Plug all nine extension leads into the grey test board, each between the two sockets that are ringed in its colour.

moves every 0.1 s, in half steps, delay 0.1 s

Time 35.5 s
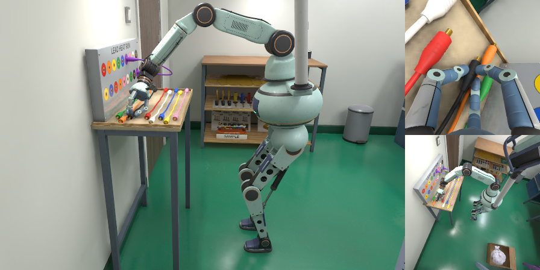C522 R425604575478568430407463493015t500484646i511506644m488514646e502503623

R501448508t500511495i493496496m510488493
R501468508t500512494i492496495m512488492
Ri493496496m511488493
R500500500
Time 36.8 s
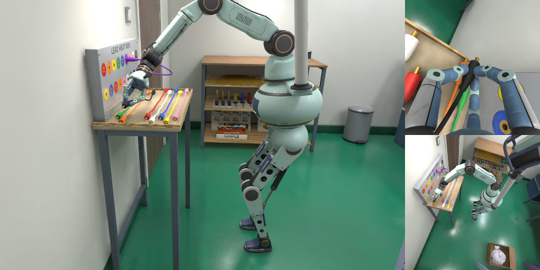C522 R423587560464563431408465516014t500483647i510505643m487513646e509488615

R505436444484546498500t500523487i480488486m525481481
R505436474483542496500t500520489i483490488m522482484
R508436514484540493500t500519490i485491490m521483486
R510436550486538493500t500522488i482489487m523481483
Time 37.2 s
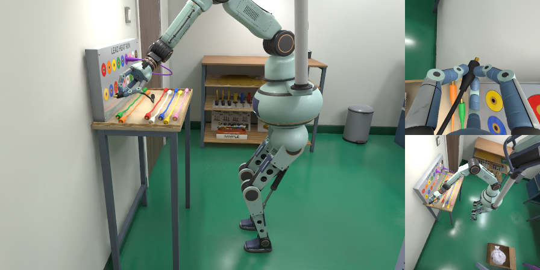C522 R423573547443556439418471550014t500484647i509505643m488513646e518477607

R512436577487538495500t500524486i479488484m526480480
R514440594485540495500t500526484i476486481m528478476
R515446602486538497500
R515452606486536497500
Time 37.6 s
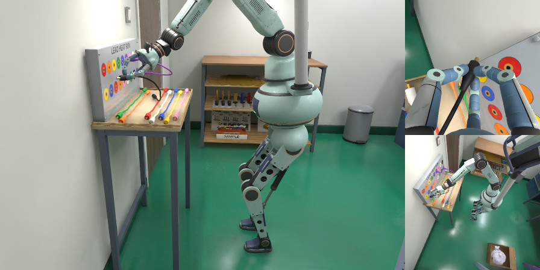C522 R426559563430552452436481574014t500484647i509505643m488513646e528464612

R514456613487534499500
R514464613489532500500
R514468613489530500500
R513472616489528500500
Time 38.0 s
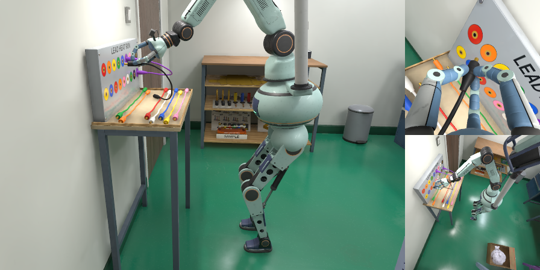C522 R429549587420549466456490589013t500484646i509505643m488513646e538455620

R511476617492526501500
R510480615494526500500
R511486617494524500500
R509490617494522502500
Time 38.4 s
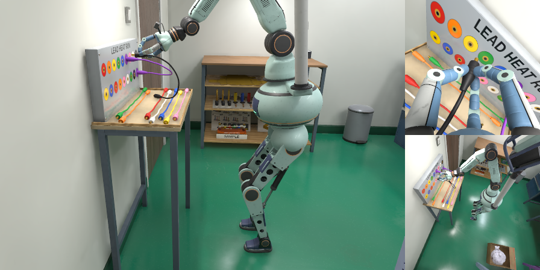C522 R432544613414547480475496597013t500484646i509505643m488513646e545450627

R505498619496518502500
R501506620496516502500t500524487i479488484m525480480
R495516616497512503500t500520489i483490487m521482484
R492526613499508503500t500519490i485491490m520483486
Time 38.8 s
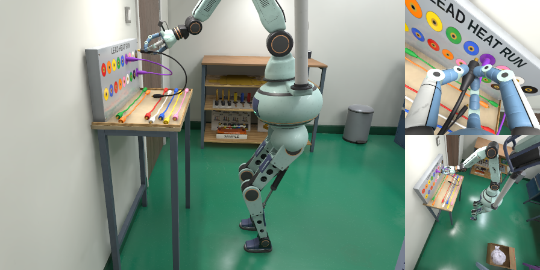C522 R434543639411545490489500599013t500484646i509505643m488513646e546449634

R488536613500506500500i486492490
R484546608
R481560596m520482485
R479572580
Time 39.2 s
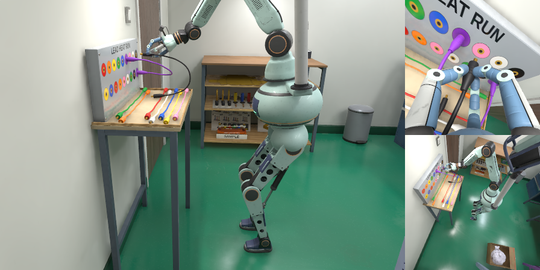C522 R431551664410544493493501600013t500484647i508504643m488513646e538456645

R476586557t500522488i484491488m522480482
R476594536t500523487i482490487m524479481
R477586524t500525485i480488484m526478478
R482570518t500526484i478488482m527477476
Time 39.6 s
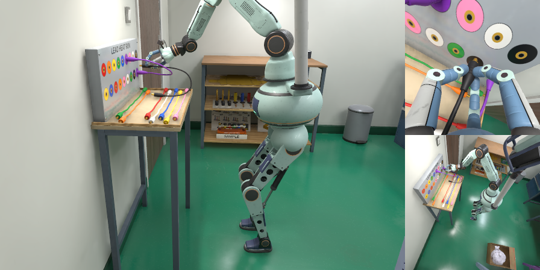C522 R426569678410544493493501600013t500484646i508504643m488513646e526470656

R490538508i479488483
R498510501
hold
hold
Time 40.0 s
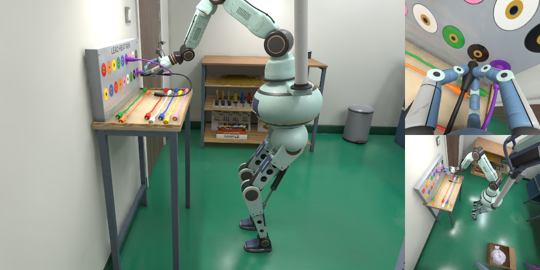C522 R424578680410544494493501600012t500484646i508504643m488513646e521477659

R500500500
hold
hold
hold
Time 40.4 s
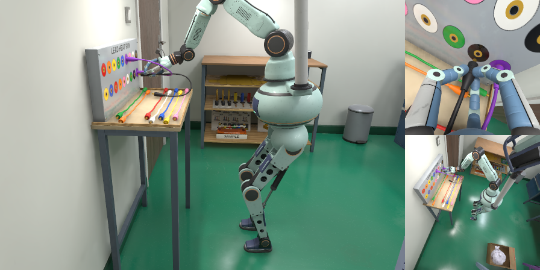C522 R424578680410544494493501600012t500484646i508504643m489513645e521477659

hold
Rm526476477
R500500500501500502500
hold
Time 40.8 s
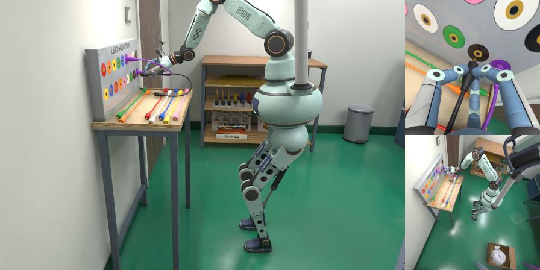C522 R424578680410544494493501600012t500484646i508504643m489513645e521477659

hold
hold
hold
hold
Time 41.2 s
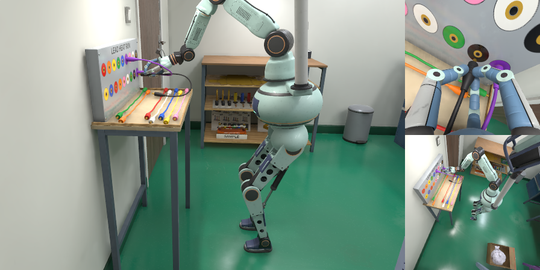C522 R424578680410543494493500600012t500484646i508504643m488513645e521477659

hold
hold
Ri479489484m526475476
R498500501
